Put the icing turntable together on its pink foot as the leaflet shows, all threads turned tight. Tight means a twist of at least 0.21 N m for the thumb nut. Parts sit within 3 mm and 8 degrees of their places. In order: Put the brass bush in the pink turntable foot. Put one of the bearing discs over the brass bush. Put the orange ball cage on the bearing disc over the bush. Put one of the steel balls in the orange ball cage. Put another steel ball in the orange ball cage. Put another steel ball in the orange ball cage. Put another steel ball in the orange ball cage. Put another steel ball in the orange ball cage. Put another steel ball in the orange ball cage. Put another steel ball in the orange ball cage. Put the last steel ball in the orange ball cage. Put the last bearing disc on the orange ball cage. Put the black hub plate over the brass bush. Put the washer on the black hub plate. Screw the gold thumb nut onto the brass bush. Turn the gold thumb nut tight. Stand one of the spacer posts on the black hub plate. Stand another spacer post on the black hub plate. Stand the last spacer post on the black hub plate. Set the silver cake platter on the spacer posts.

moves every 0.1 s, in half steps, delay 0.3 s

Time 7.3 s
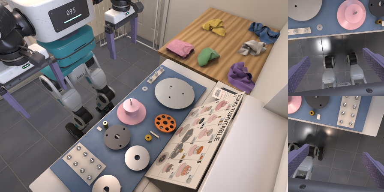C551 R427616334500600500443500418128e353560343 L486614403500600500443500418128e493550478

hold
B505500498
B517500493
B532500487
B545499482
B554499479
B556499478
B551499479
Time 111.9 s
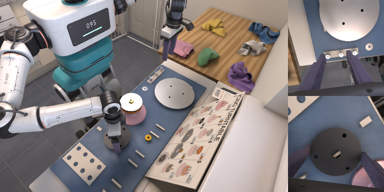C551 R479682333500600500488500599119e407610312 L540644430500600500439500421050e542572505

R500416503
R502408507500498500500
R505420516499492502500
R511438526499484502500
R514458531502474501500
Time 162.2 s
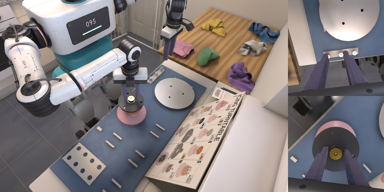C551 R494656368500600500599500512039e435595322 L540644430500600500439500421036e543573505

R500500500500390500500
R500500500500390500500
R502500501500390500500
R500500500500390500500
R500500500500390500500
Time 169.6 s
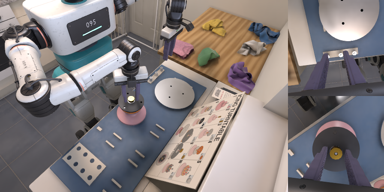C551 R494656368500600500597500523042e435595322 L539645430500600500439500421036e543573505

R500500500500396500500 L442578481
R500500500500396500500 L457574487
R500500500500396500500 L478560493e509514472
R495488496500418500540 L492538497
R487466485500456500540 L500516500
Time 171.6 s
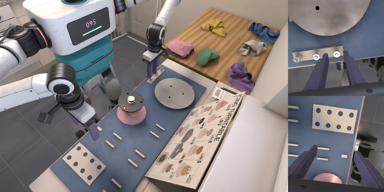C551 R454645321500600500420500560090e381595311 L521672424500600500439500421036e548578489

R488500486
hold
hold
hold
L497520500
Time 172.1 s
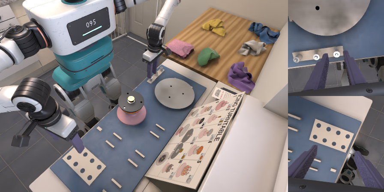C551 R443644309500600500410500543090e371596314 L521672424500600500439500421036e548578489

L496538499
L497540500
L500532500
L500522500
L500512500
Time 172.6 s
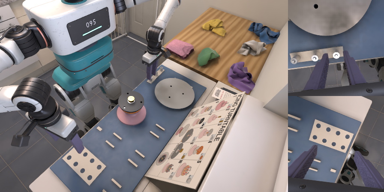C551 R443644309500600500410500544090e371596314 L520676424500600500439500421036e549580487

hold
hold
L500500500500500500472
hold
hold
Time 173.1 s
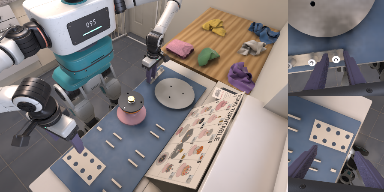C551 R443644309500600500410500544090e371596314 L520681424500600500439500421036e549583486

hold
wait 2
L500494500
L498470496
L496442492
L489422479e490456493
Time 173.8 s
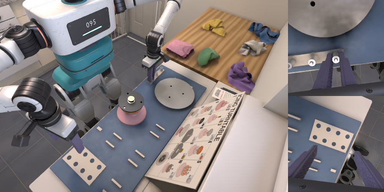C551 R443644309500600500410500544090e371596314 L520681424500600500439500421016e549583486

L481416463e489450471
L473424444e489454446
L464438429e488462427
L459454418e484468412
L456468413e479476406
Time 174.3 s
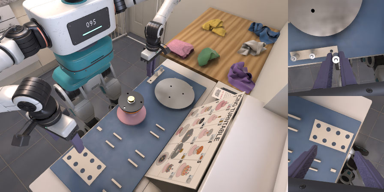C551 R443644310500600500410500544090e371596314 L518665419500600500439500421016e547574484

L453476411e473482407
L454478409
L455478407
L455478410
L455478410
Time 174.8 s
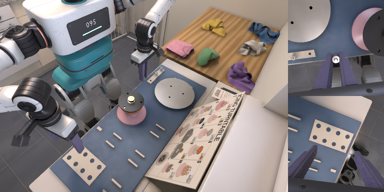C551 R443644309500600500410500544090e371596314 L507653398500600501439501421016e542566460

L455478410e448496423
L456480413e445498427
R500500500 L459484418e446506436
Re496494502 L469502438e459512451
L482516461
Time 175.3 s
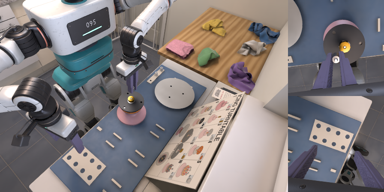C551 R443644309500600500410500544090e371596314 L494647373500600501439501421016e530566437

L493516482
L499510494
hold
hold
hold
